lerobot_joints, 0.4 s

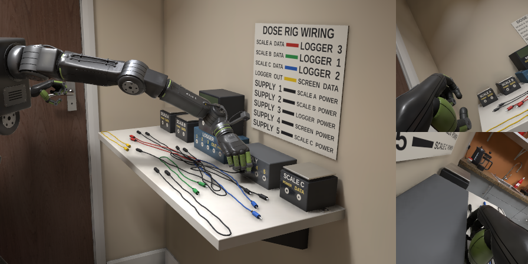R joints 64 80 -119 32 79 -59 116, 132 -889 23, -6 -26 -96, -78 -59 21, 0, tips 14 36 105, 19 55 109, 7 45 63, -10 43 56, -22 41 51. L joints 3 5 -23 125 50 -44 -26, 406 -64 170, 40 -71 -58, -42 43 -80, 9, tips 18 -30 106, 17 -65 108, 6 -43 74, -10 -40 66, -22 -39 60. Torso joints 458. Base. Camera -1177 -1132 504, 93 28 -25, 29 -96 1
{"right_j1.pos": 64.3, "right_j2.pos": 80.3, "right_j3.pos": -118.8, "right_j4.pos": 32.1, "right_j5.pos": 78.9, "right_j6.pos": -58.6, "right_j7.pos": 116.4, "right_grip.pos": 0, "right_thumb_x.pos": 13.5, "right_thumb_y.pos": 36.3, "right_thumb_z.pos": 105.3, "right_index_x.pos": 18.6, "right_index_y.pos": 55.3, "right_index_z.pos": 108.5, "right_middle_x.pos": 6.8, "right_middle_y.pos": 45.2, "right_middle_z.pos": 62.7, "right_ring_x.pos": -9.7, "right_ring_y.pos": 42.9, "right_ring_z.pos": 55.6, "right_little_x.pos": -21.7, "right_little_y.pos": 41.4, "right_little_z.pos": 50.8, "left_j1.pos": 3.4, "left_j2.pos": 5.1, "left_j3.pos": -23.1, "left_j4.pos": 125.2, "left_j5.pos": 50.1, "left_j6.pos": -43.7, "left_j7.pos": -25.9, "left_grip.pos": 10, "left_thumb_x.pos": 17.6, "left_thumb_y.pos": -29.8, "left_thumb_z.pos": 106.1, "left_index_x.pos": 17.5, "left_index_y.pos": -64.6, "left_index_z.pos": 108.0, "left_middle_x.pos": 6.2, "left_middle_y.pos": -43.4, "left_middle_z.pos": 74.1, "left_ring_x.pos": -9.8, "left_ring_y.pos": -40.0, "left_ring_z.pos": 66.1, "left_little_x.pos": -21.5, "left_little_y.pos": -39.3, "left_little_z.pos": 59.5, "t1.pos": 457.9, "forward.pos": 0.0, "left.pos": 0.0, "turn_left.pos": 0.0}

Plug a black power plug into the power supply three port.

{"right_j1.pos": 61.1, "right_j2.pos": 75.9, "right_j3.pos": -117.5, "right_j4.pos": 24.3, "right_j5.pos": 84.1, "right_j6.pos": -58.6, "right_j7.pos": 112.5, "right_grip.pos": 0, "right_thumb_x.pos": 21.0, "right_thumb_y.pos": 59.1, "right_thumb_z.pos": 90.0, "right_index_x.pos": 24.7, "right_index_y.pos": 31.2, "right_index_z.pos": 89.4, "right_middle_x.pos": 6.8, "right_middle_y.pos": 44.5, "right_middle_z.pos": 63.2, "right_ring_x.pos": -9.8, "right_ring_y.pos": 43.1, "right_ring_z.pos": 55.2, "right_little_x.pos": -21.4, "right_little_y.pos": 41.4, "right_little_z.pos": 50.9, "left_j1.pos": 3.6, "left_j2.pos": 5.0, "left_j3.pos": -23.1, "left_j4.pos": 124.9, "left_j5.pos": 50.1, "left_j6.pos": -43.7, "left_j7.pos": -25.9, "left_grip.pos": 9, "left_thumb_x.pos": 17.6, "left_thumb_y.pos": -29.9, "left_thumb_z.pos": 105.8, "left_index_x.pos": 17.3, "left_index_y.pos": -64.6, "left_index_z.pos": 107.2, "left_middle_x.pos": 6.1, "left_middle_y.pos": -43.4, "left_middle_z.pos": 73.8, "left_ring_x.pos": -9.8, "left_ring_y.pos": -40.4, "left_ring_z.pos": 65.9, "left_little_x.pos": -21.4, "left_little_y.pos": -39.3, "left_little_z.pos": 59.5, "t1.pos": 457.9, "forward.pos": 0.1, "left.pos": -0.1, "turn_left.pos": 0.0}
